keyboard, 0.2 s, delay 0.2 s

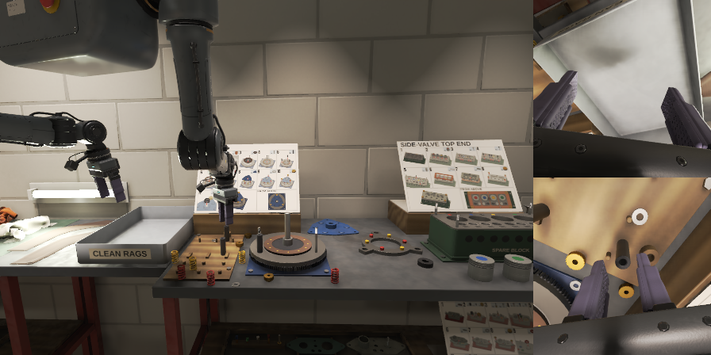R -155 336 1020, 0 100 0, -60 0 80, 33. L -505 212 916, 12 98 16, -80 0 60, 94. Base. Camera 419, 0 18 98, 100 2 0

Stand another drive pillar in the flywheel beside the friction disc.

R> f5
